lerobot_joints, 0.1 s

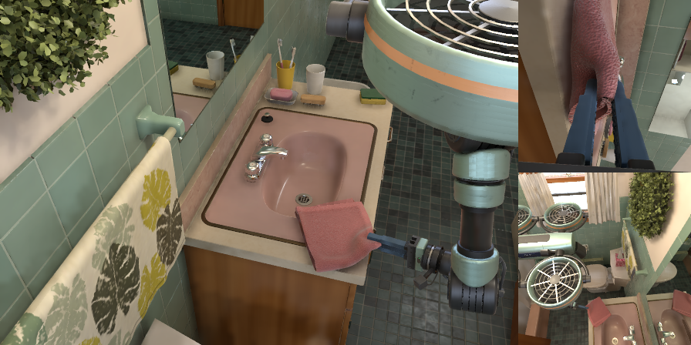R joints 70 -29 26 80 99 -82 -35, 179 -177 827, 95 -27 -17, 16 -5 99, 13. Torso joints 722. Camera 218 701 1781, 22 -72 -65, -96 -29 -1
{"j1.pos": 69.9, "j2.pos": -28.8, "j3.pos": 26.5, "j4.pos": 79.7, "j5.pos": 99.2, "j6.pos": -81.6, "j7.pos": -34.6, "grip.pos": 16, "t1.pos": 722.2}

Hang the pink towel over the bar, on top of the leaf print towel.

{"j1.pos": 69.9, "j2.pos": -31.2, "j3.pos": 24.3, "j4.pos": 86.3, "j5.pos": 97.7, "j6.pos": -79.0, "j7.pos": -30.5, "grip.pos": 9, "t1.pos": 722.3}
